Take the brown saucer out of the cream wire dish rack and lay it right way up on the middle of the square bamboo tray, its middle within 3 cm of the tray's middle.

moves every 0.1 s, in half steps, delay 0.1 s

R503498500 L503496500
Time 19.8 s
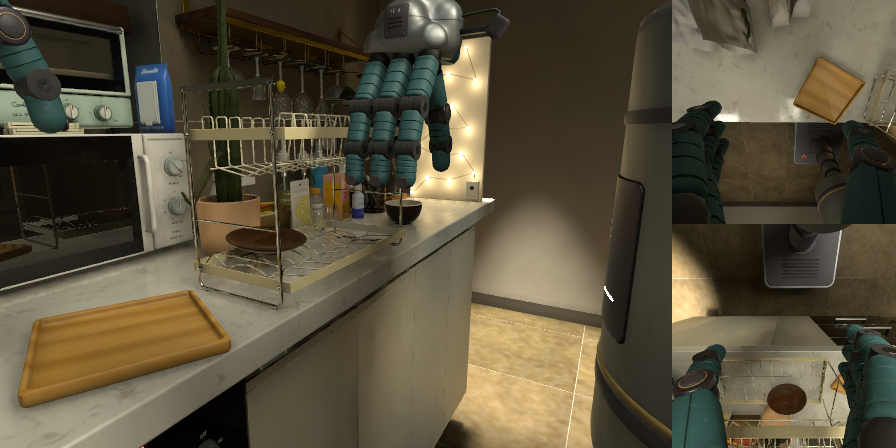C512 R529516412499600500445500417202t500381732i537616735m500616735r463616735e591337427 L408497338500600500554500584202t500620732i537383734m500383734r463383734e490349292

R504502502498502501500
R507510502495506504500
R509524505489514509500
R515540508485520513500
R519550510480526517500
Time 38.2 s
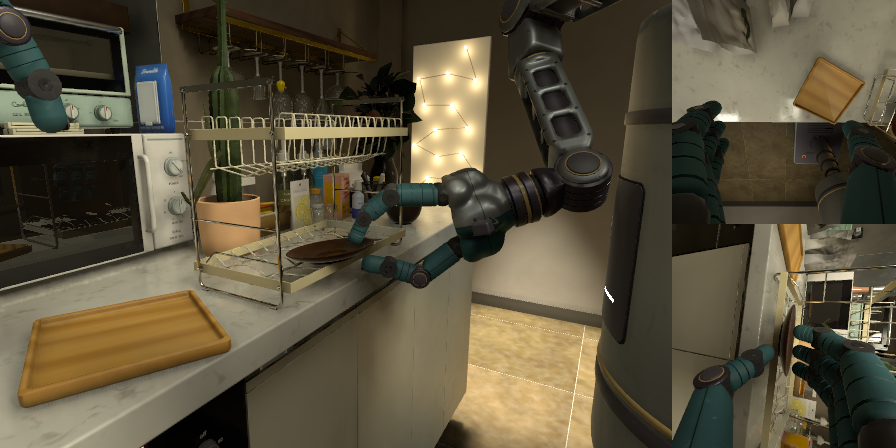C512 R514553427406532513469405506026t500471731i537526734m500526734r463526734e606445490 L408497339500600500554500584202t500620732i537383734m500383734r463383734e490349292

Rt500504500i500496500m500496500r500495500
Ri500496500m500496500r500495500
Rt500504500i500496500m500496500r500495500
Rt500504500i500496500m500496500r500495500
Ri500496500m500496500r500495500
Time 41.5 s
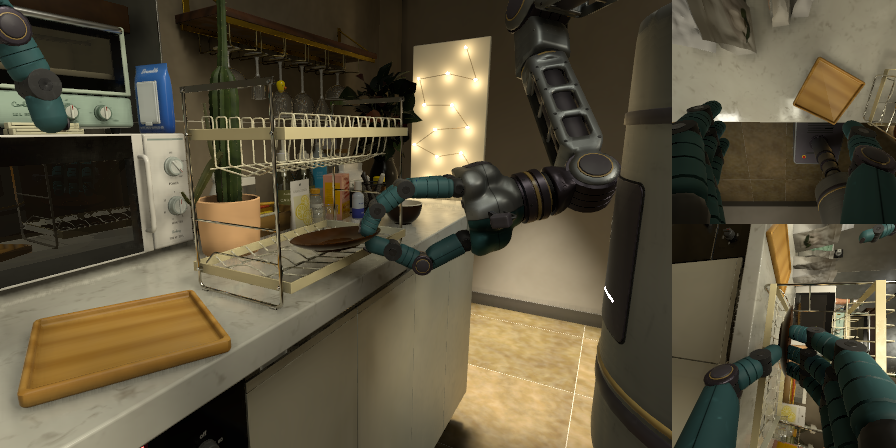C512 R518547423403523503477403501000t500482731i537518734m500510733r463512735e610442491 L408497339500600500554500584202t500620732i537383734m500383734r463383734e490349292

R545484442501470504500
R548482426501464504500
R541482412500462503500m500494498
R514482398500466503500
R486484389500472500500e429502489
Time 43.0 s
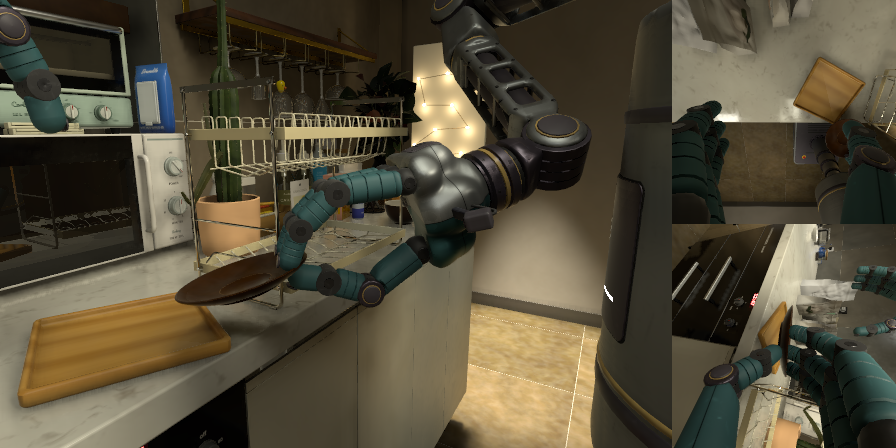C512 R483543371408536485464407496000t500482731i537519734m500510734r463511734e563446474 L408497338500600500554500584202t500620732i537383734m500383734r463383734e490349292

R383498503503528487500
R384498505503526487500e427490446
R399500503503524487500e438490453
R417502504501518489500e453494459
R444508502501512492500
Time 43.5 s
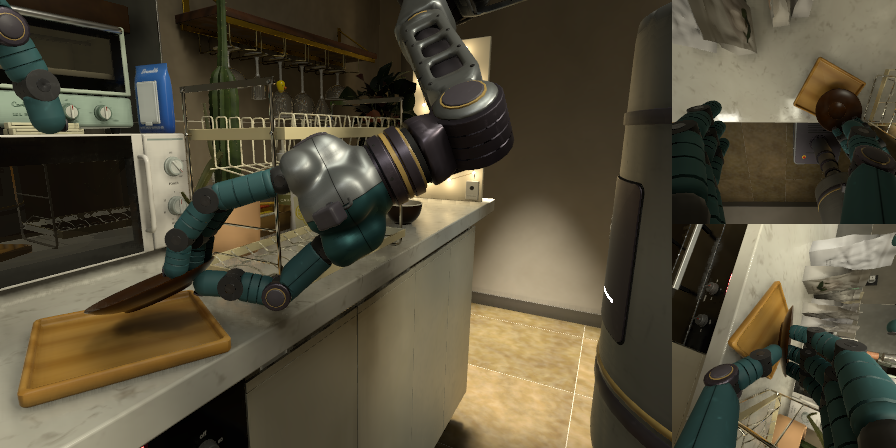C512 R456545372412548505452412503000t500482731i537519734m500510734r463511734e545444461 L408498338500600500554500584202t500620732i537383734m500383734r463383734e491349292

R463512505501506494500
R478522505499504493500
R483524504499502493500
R488524502499500493500
R491522502498498494500t500515494i500490496m500495498
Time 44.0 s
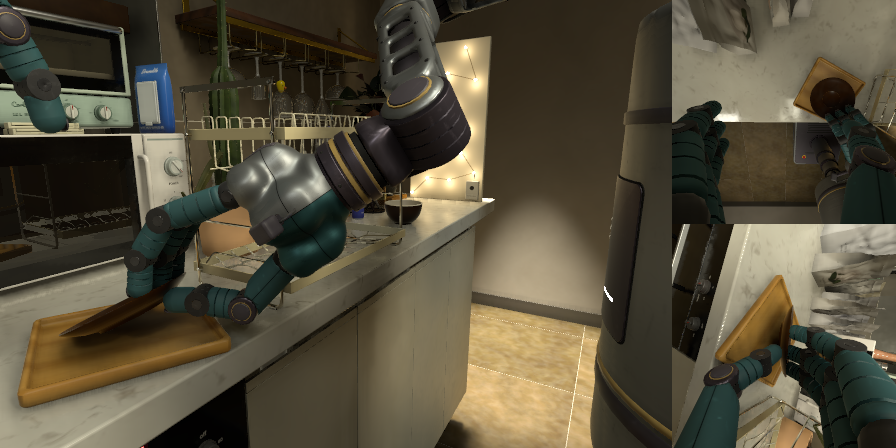C512 R449551373416554508446416504000t500482731i537519734m500510734r463511734e541444457 L408497338500600500554500584202t500620732i537383734m500383734r463383734e491349292

hold
R501502502499500498500
hold
hold
R501502502501500492500t500512495i500493497m500497498r500491496e499490498
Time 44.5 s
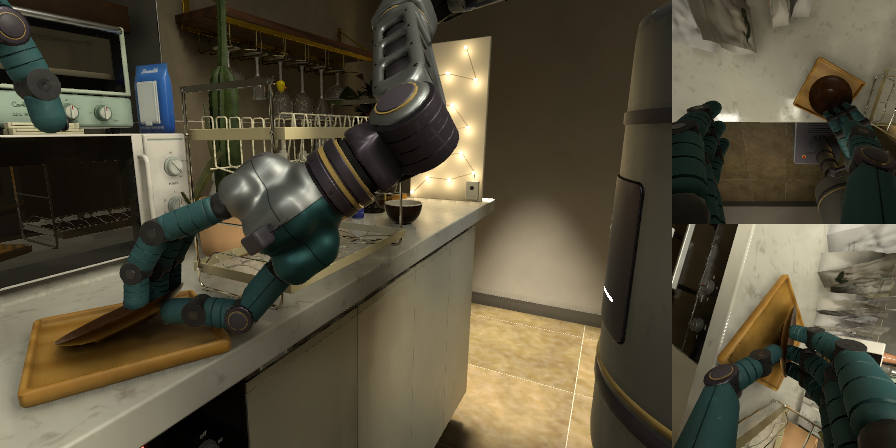C512 R448553373417555508445417505000t500482731i537518734m500510734r463511734e541443457 L408497338500600500554500584202t500620732i537383734m500383734r463383734e490349292

R500506500499500483500t500504499i500498499m500499500r500497499
R496502501498500478500t500499500i500501500m500501500r500501500
R497500500498500478500i500502500m500502500r500502500
R497494503499498480500t500499499i500502500m500502500r500502500
R501494502499498480500t500499499i500503500m500503500r500503500
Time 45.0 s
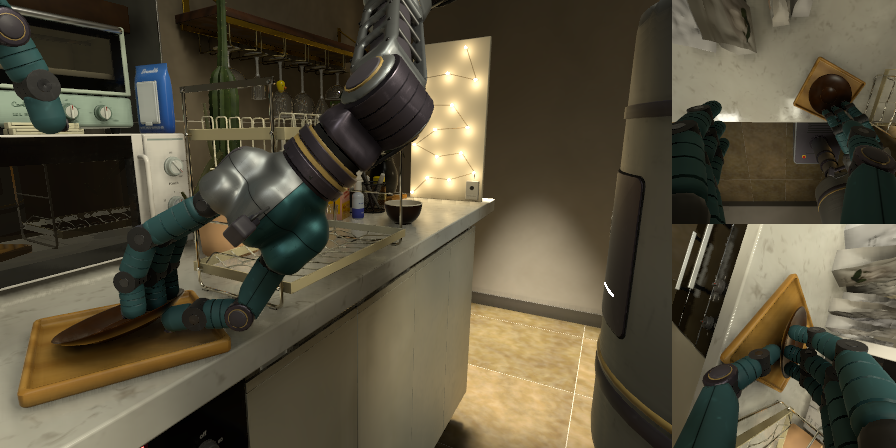C512 R448555373427568507433426506004t500480731i537520734m500511733r463513734e539434455 L408497338500600500554500584202t500620732i537383734m500383734r463383734e490348292

R510492500499500483500t500494499i500506500m500508500r500507500
R522490498497500487500t500487500i500511501m500516501r500515500
R529488497498500491500t500486500i500508501e508478506
R533488499499500493500t500488501i500504501e510488510
R537490498t500492500i500499500m500504500e508492506
